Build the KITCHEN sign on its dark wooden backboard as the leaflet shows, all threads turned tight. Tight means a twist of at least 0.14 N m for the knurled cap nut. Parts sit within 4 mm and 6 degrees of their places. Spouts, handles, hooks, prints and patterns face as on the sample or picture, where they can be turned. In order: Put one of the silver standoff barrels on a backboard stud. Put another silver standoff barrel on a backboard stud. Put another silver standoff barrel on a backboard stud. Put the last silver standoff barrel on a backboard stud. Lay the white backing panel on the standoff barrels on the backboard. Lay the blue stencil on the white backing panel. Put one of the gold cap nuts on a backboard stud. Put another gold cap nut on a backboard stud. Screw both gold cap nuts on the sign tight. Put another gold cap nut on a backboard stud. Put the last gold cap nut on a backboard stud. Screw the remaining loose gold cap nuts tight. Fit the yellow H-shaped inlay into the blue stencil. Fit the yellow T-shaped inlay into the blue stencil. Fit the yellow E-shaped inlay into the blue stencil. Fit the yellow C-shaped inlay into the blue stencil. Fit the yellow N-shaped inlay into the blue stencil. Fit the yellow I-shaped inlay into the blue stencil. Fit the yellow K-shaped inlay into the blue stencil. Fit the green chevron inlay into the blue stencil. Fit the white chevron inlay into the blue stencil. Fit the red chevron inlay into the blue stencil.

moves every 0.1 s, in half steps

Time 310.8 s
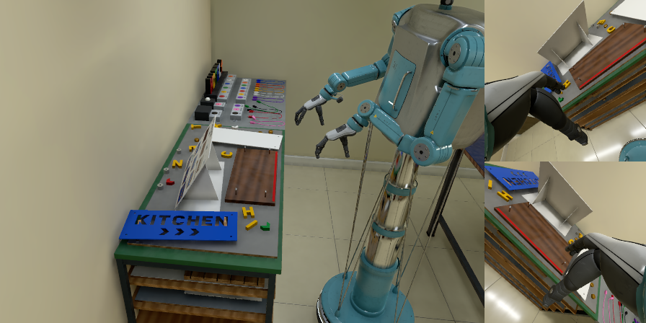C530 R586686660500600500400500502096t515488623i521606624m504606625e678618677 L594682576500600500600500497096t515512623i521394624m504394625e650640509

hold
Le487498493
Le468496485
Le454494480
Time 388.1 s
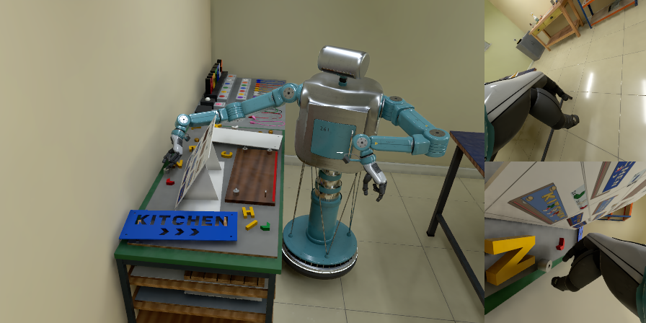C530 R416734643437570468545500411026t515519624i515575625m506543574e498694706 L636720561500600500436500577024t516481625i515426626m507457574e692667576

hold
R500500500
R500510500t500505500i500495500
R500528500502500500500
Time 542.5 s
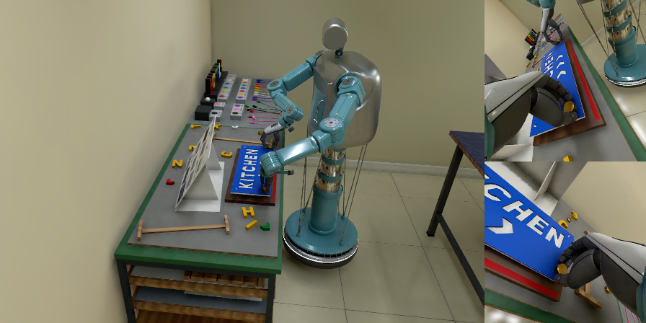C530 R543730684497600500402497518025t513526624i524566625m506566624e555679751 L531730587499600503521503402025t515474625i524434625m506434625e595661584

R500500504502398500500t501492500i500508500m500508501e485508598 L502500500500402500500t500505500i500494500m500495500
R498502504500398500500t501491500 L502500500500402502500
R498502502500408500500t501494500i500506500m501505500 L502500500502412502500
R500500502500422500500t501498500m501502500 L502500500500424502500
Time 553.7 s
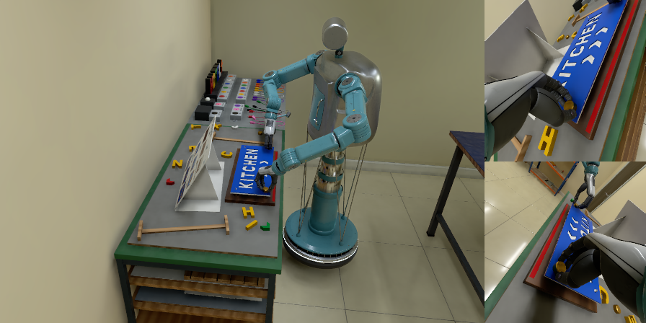C530 R543730685499600498464498407017t512531624i524564625m505561624e552677781 L531730587498600502573503432018t516469623i524436625m506436624e611654577

R503500494498602500500t508527489i497486495 L498500502502598500500e409534533
R501498492498606502500m500492497 L498500502500602500500
R501498492500606502500t508527490e530544415 L498500502500596500500
R499498492500606502500t509528489e529530403 L500500502500580498500
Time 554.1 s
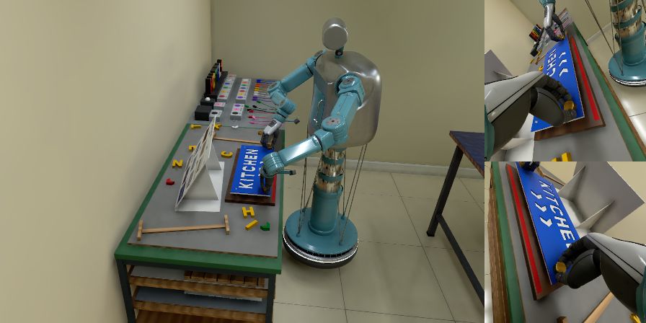C530 R543730685498600499410498456018t512530624i523564625m505561624e558689769 L531730587498600504512504401018t516469623i524436625m506436625e592660586

R499500492500606502500e527516397 L500500504500556496500
R499500490500606502500e516492394 L500500504500530496500
R499500488500598502500e497458400 Lt501471488m500513494
R499498490500580502500e474424416
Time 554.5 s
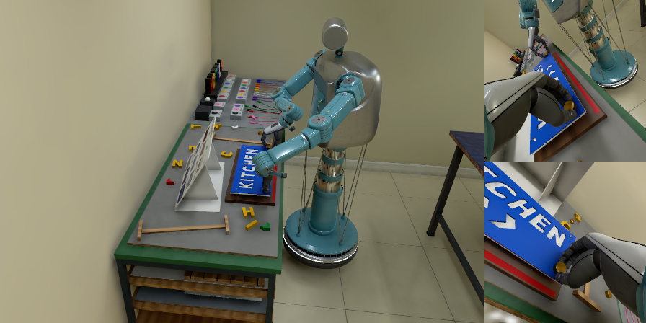C530 R543731685498600501404498528018t512530624i523564625m505561624e561687750 L531730587500600503487503401018t516470624i524436624m506437624e582662592

R497498492500558502500t506528489i499487496m501491495e472422438
R495498492500530500500e487454465
R495498492500510500500e497484486
Rm500489495
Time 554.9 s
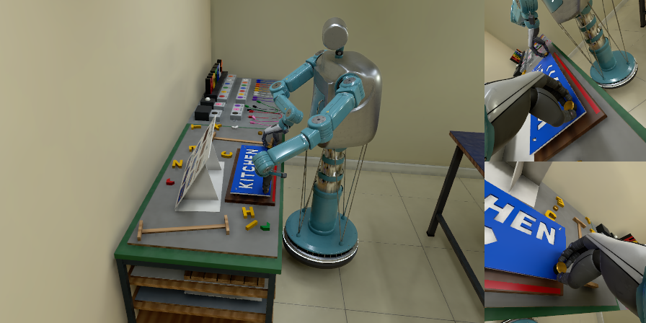C530 R543731684498600502415498552017t509531623i524564625m506563624e557678742 L531730587500600503487503401018t516470624i524436624m506436624e582662592

hold
Rt509524492i498489497m499490496 Lt501475490i498511496m499511495
R495498494500496500500t504510498i499495499m500495499 L502500502500496498500t500489497i499505499m500505498
R496498496500490500500t500499500i500501500m501500500 L502500502500490498500t500501500i500499500m501500500
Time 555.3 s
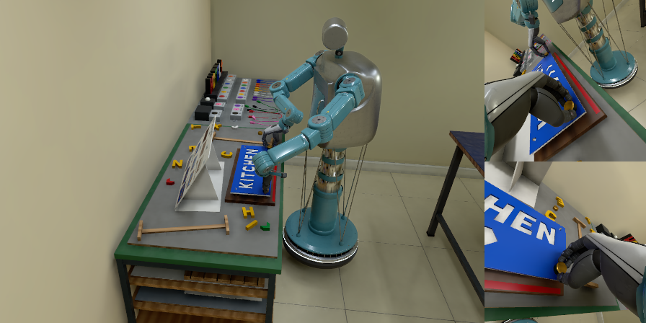C530 R543731684498600502415498552017t509531623i524564625m506563624e557677742 L531730587500600503487503401018t516470624i524436625m506436625e582661592

R498498498500474502500t500499500m501501500 L502500502502476498500t500501500m500499500
R498498498500454500500t501499500i500502500m500502500e487504537 L502500500502456500500t500501500i500498500m500498500
R498500498500428500500t501499500i500503500m500502500e492522563 L502500500500432500500t500501500i500498500m500498500
R498500498500408500500t502496500i500505500m500504500e492528585 L502500500500414500500t500504500i500495500m500495500
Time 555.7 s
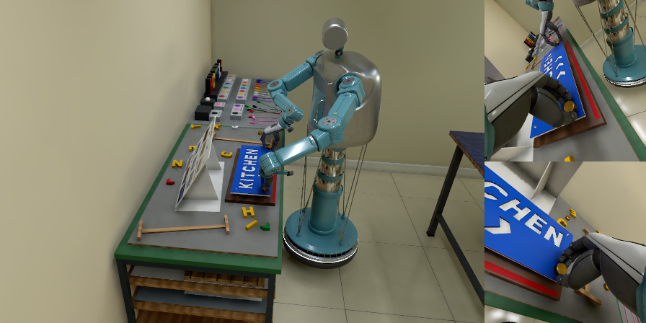C530 R543730684498600500402498522024t508527624i524566625m506566625e555679750 L531730587499600503518503402024t515473624i524434625m506434625e593660585

R500500500500398500500t505490500i500509500m500511500e487514596 L502500502500404500500t500507500i500493500m500494500
R498500502500396500500t506490500i500507500m500509500 L502500502500400500500t500505500i500495500
R498500502500406502500t505494500m500505500 L502500500502410500500
R500500502500420500500t502499500 L502500500500422502500
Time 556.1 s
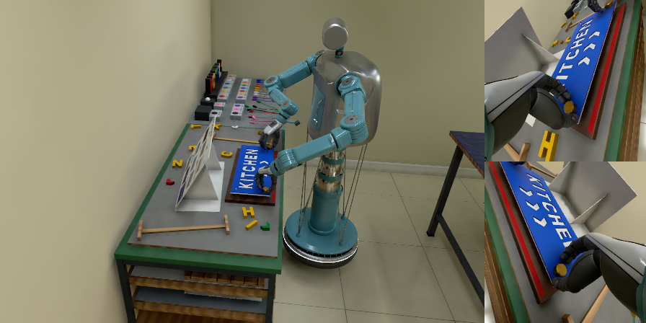C530 R543730684497600499412497452042t514518624i524574625m506575625e551678769 L531730587498600502576503435035t515479624i524428625m506428625e612653577

R500500502500430500500e481460552 L502502500500430500500
R498500502500438500500t500501501m500500501 L500500500500440502500
R498500500500446498500 L500498500500448502500
R498500500500450498500 L500498502502452500500
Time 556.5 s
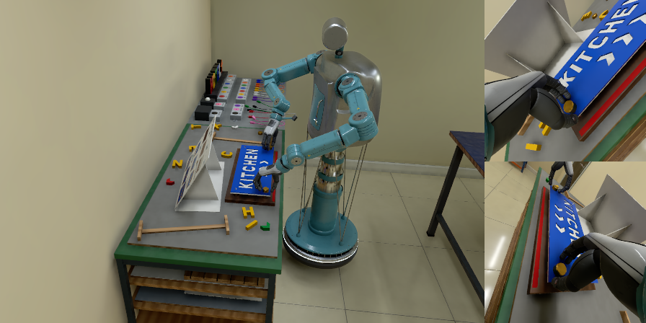C530 R543730684498600498443497418041t515519624i524574625m506575625e548670777 L531730587497600500596503474036t515479624i524428625m506428625e619649576

R498500500500452498500 L500500502502452500500
R500500500500450500500 L500502502500450500500
R500500500500444500500e483444494 L500500500500446500500
R500500500500442500500 L498498498500444500500
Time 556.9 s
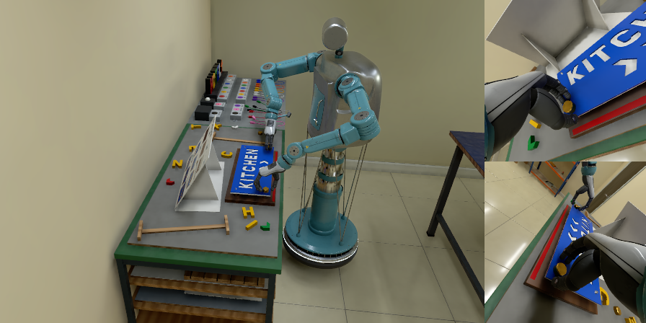C530 R543730684499600498477498403041t515519625i524574625m506575626e545661778 L532730588497600500600503509036t515479624i524428625m506428625e620649575

R498500500500442500500 L498500498498442502500
R498500498500442500500e494478478 L498500498498442502500
R496498498500444500500e505528491 L498498498500444502500
R502500500500442498500e513562493 L498498500500446500500
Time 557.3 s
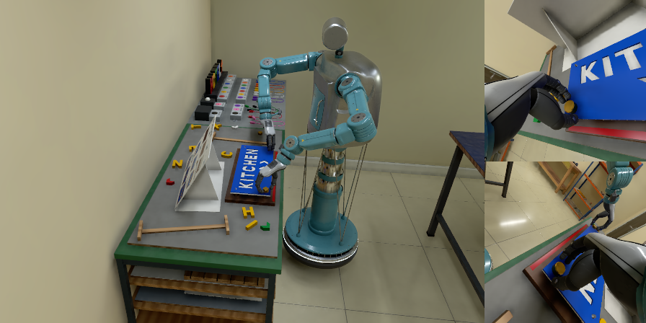C530 R542730684500600498517498402041t515519625i524574625m506575626e544657775 L531730587496600498588504548036t515479624i524428625m506428625e616651576

R502502502500434498500e518570480 L500500502500446500500
R502500500500416500500 L498500502500446500500e461516510
R500500500500402500500 L498500500500454500500
R500500498500396500500 L500500498500474500500
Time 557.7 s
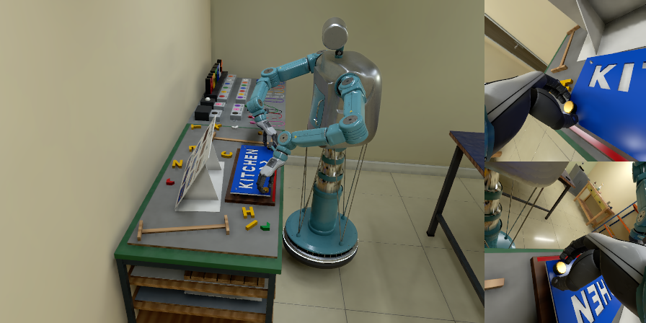C530 R542730684502600498568497427041t515519625i524574625m506575626e547667765 L531730588497600497564504577036t515479624i524428625m506428625e609655578

R502500498500402500500
R502498498500418502500
R502498500500442502500
R500500502502470502500
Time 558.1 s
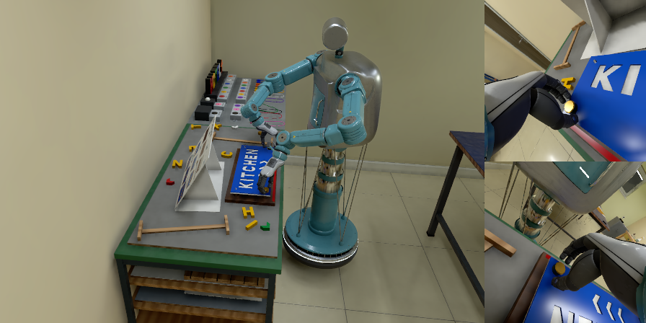C530 R543730684503600499597496476041t515519625i524574625m506575626e551666745 L531730587497600497561504579036t515479624i524428625m506428625e609655578

hold
hold
hold
R498500498500506500500t500502500i500499501m500498500 L500500500500504498500t500498500m500501500
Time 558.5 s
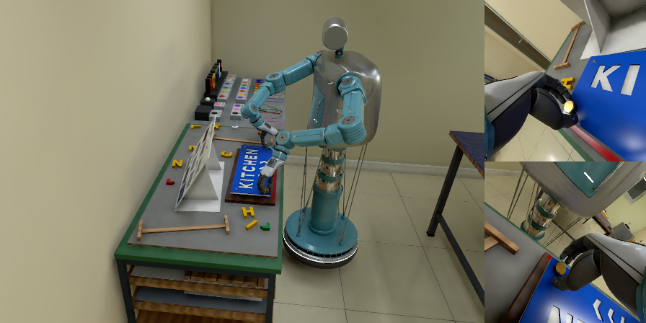C530 R543730684503600500598497480041t515519625i524574625m506575626e552666743 L531730587497600497561504579036t515479624i524428625m506428625e609655578

R498500498500514500500t500508500i500493501m500492500 L500500500500512498500t500493500i500505500m500506500
R498502498500530500500t500513500i500488500m500487500 L500500500500530500500t500488500i500510500m500511500
R500502500500550500500t500512500i500488500m500488500e480506566 L500502500500548500500t500490500i500510500
R500502502500574500500t501509498i499494498m500496498 L500500498500570500500t500500501i500503500m500504500
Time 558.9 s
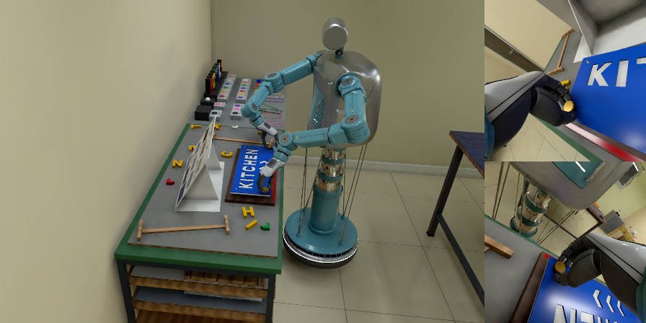C530 R543730684503600499592497460021t514528625i525565626m506563626e549667750 L531730587498600497576504565021t515472625i524435625m506435626e612653577

R500500502498590500500t503518494i498491497m500494496 L502500500500586500500t500495499i499500500m500502499
R500500500498584500500t505528488i497486494m499490494 L502502500500580500500t502482494i498506498m499508496
R502498500498568498500t505528488i497485495m499489495e492492569 L502502500502566500500t503470488i498513496m499514494
R502498498498558498500t505529488i497484494 L500500500502556500500t503469487i498515495m499516493
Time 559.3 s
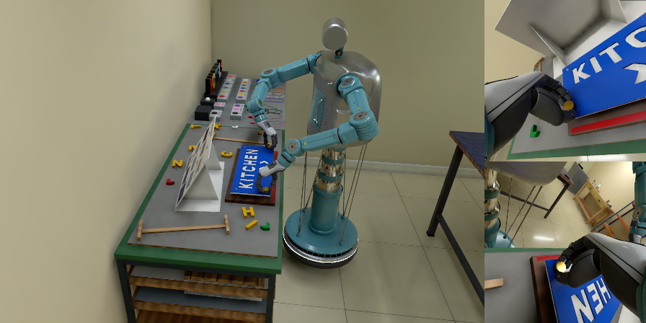C530 R542731684501600498555498417017t514531624i524565625m506561624e547667769 L531730587497600499599503516019t516469624i524435625m506436625e619649575

R504498498500556500500t505529488i498484494 L500500500500554500500t503469487i498516495m500517493
R504496498500552500500 L498500500500550502500
R504498498498550500500 L498500500500548500500
R504498496498548500500e502500522 L500500500500548500500t502470487i497514495m499515493
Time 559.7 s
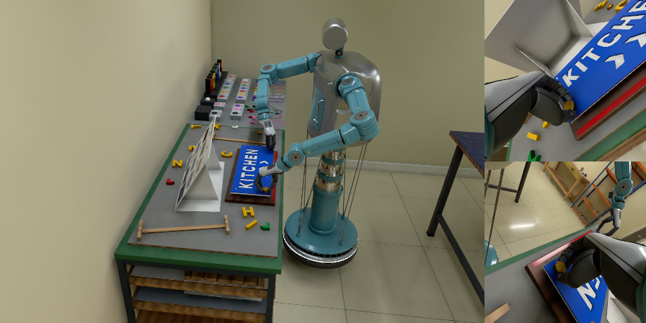C530 R542731684500600498520498402017t512531624i525564625m506561624e546664776 L531730587497600500598503480018t516469624i524436625m507436625e619649575

R504498496500550500500t507528488i497486495m500492496e512528521 L500500500500550500500t502472488i497513495
R506498495500558500500t508527489m500492497e526562522 L500500500500558500500t502473489i498513496m499514494
R504498496500568500500e534576515 L498500500500566500500t502474490
R504498496498578500500 L498500502502574502500i498513496
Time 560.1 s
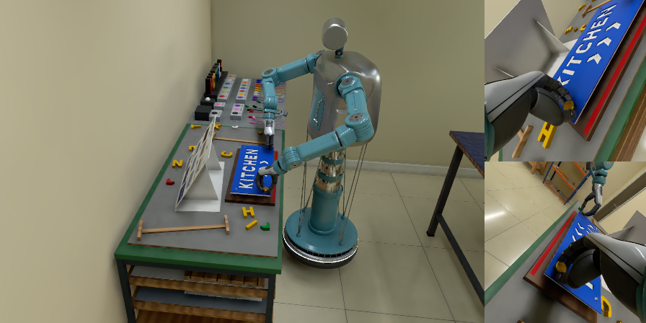C530 R543731685500600498485498401017t512531623i524564625m506562624e550673781 L531730587498600501585503448018t516469624i524436625m506437625e614652576

R501498494498590502500 L500500502502586502500m500513495
R501498492500600502500 L500500502500596500500
R501498492500606502500t509526490 L498500502500602500500t501475490i498511496
R501498492498606502500e530542417 L498500502500598498500
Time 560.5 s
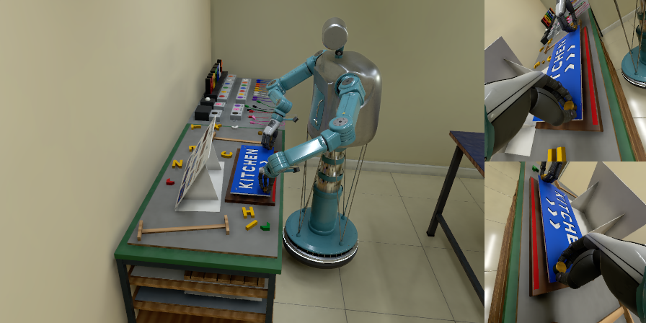C530 R543731685498600499421498438017t512530624i524563625m506561624e557687774 L531730587498600503530504405018t515470624i524436625m506437625e598659582

R499498492498606502500e527530405 L500500502500580498500t501476491m500512495
R499498492500606502500e528518395 L500500502500558498500t502475491
R499498492500606500500t510528489i498488496m500493497e518494392 L500500502500532498500t502474490
R499496490500596502500e505472403
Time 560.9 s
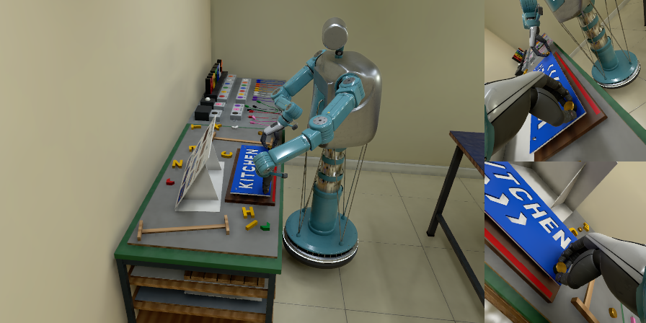C530 R543731685498600500400498509018t512530624i524563624m506561624e562691755 L531730587499600504488504401018t515470624i524437625m506437625e582662592

R499496490500564502500e490456431
R497496490500536502500e478450458
R495498492500522502500e479454470
R495498492500520500500t511528488i498486495m500491496e485464473
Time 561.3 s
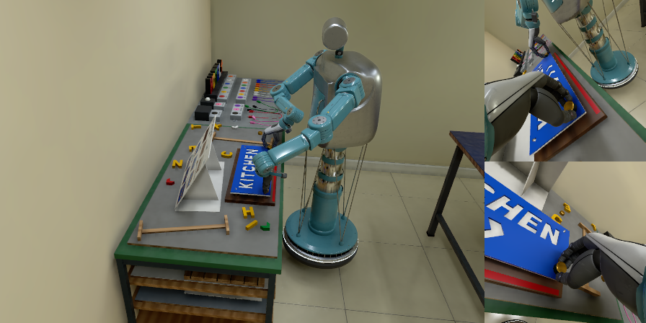C530 R543731685497600501409497542018t512530623i524564625m506562624e559682745 L531730587500600504487504401019t515471624i524437625m506437625e582662592

R495496492500520500500e492470475
R495496492500516500500e496474476
R495496492500510502500e499484484
hold
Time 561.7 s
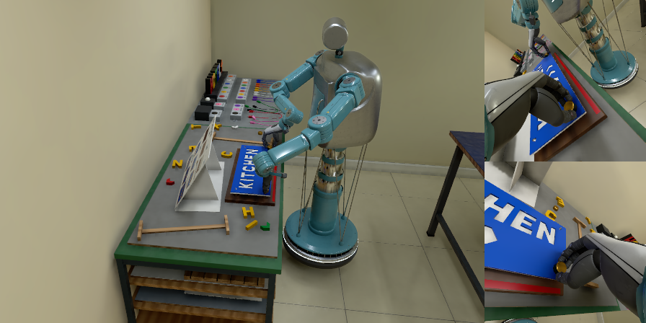C530 R543731685498600502414498552018t512531623i524564625m506562624e558678742 L531730587500600504487504401019t515470624i524437625m506437625e582662592

Rt511529488i497485495
hold
Rt510526490i498486495 Lt502475491i498509497
R493496495500496500500t504512496i499493498m500496498 L500500502500496498500t501489497i499504499m500505498
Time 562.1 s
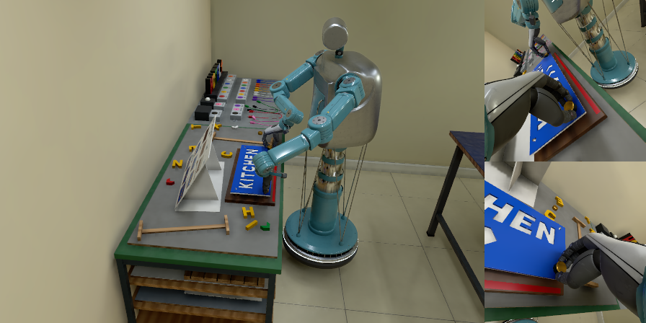C530 R544731685498600502415497553018t513531623i523565625m506562624e558678742 L531730587500600504487504401019t515471624i524437625m506437625e582662592

R493496495500490500500t499500500i501500500m500501500 L500500502500492498500t500501500i500499500m500499500
R495496494500474500500t500499500i500501500 L500500500500476498500t500501500
R498496496500456500500t501499500i500502500m500502500e487500533 L502500500500458498500t500501500i500498500m500498500
R498498498500432500500t502499500i500503500m500502500e489518559 L502500500498436500500t500501500i500498500m500498500
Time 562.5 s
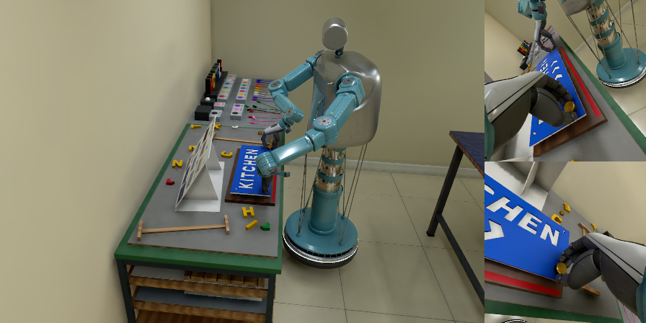C530 R543730684498600501407498537023t511528624i524566625m506564625e556677746 L531730587500600504504504400023t515473625i524435625m506435625e588662588

R498500498500410500500t502498500i500504500m500503500e492530583 L502500500498416500500t500503500i500496500m500496500
R498500500500398502500t503491500i500508500m500510500e487518596 L504500500500402500500t500506499i500493500m500493500
R498500502500396502500t503490500i500506500m501510500 L502500500502398500500t500505500
R498498502500406502500t502493500m501506500 L502500500502408502500t500503500i500497501
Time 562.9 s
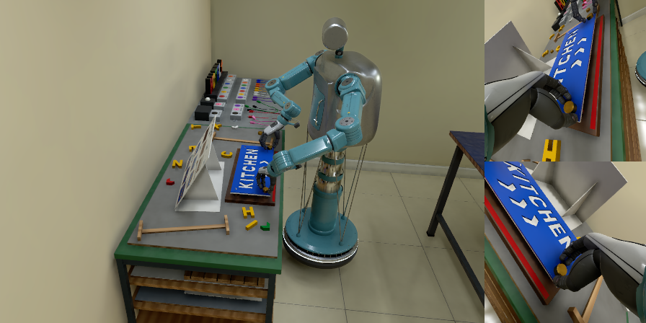C530 R543730684497600499405497469038t514520624i524573625m506573625e553680764 L531730587498600502564503423034t515478624i524429625m506429625e608656578

R498498502500418500500t501498501m501501501 L502500500500422502500
R500500502500428498500t500501501i500501500m500500501 L502500500498430500500
R500502502500436498500e484460540 L502500500500438500500
R498500500500444500500 L500500502502446502500
